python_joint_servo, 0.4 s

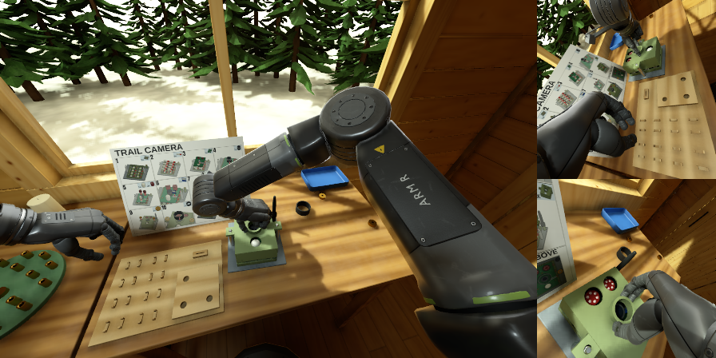R joints 110 2 -122 94 94 -93 159, 437 -53 89, 0 0 -100, 30 -96 0, 40, tips 16 18 124, 24 73 125, 6 73 125, -10 43 56, -22 41 51. L joints 96 83 -90 119 108 -60 -27, 379 290 172, 0 0 -100, -51 86 0, 13, tips 15 -33 125, 24 -61 126, 7 -61 126, -10 -41 66, -22 -39 59. Torso joints 295. Base. Camera 95 -16 567, 74 -17 -65, -22 -98 1
right.servo_j([1.922, 0.031, -2.131, 1.645, 1.635, -1.620, 2.769])
right.gripper.move(0.040)
right.move_thumb(0.016, 0.018, 0.124)
right.move_index(0.024, 0.073, 0.125)
right.move_middle(0.006, 0.073, 0.125)
right.move_ring(-0.010, 0.043, 0.056)
right.move_little(-0.022, 0.041, 0.051)
left.servo_j([1.680, 1.445, -1.570, 2.072, 1.888, -1.045, -0.479])
left.gripper.move(0.013)
left.move_thumb(0.015, -0.033, 0.125)
left.move_index(0.024, -0.061, 0.126)
left.move_middle(0.007, -0.061, 0.126)
left.move_ring(-0.010, -0.041, 0.066)
left.move_little(-0.022, -0.039, 0.059)
torso.move(0.295)
base.move(0.000, 0.000, 0.000)

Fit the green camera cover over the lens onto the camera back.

right.servo_j([1.878, 0.044, -2.107, 1.640, 1.594, -1.646, 2.778])
right.gripper.move(0.025)
right.move_thumb(0.018, 0.041, 0.119)
right.move_index(0.023, 0.061, 0.123)
right.move_middle(0.006, 0.062, 0.122)
right.move_ring(-0.010, 0.042, 0.056)
right.move_little(-0.021, 0.041, 0.052)
left.servo_j([1.682, 1.445, -1.569, 2.072, 1.890, -1.048, -0.479])
left.gripper.move(0.012)
left.move_little(-0.021, -0.039, 0.059)
torso.move(0.294)
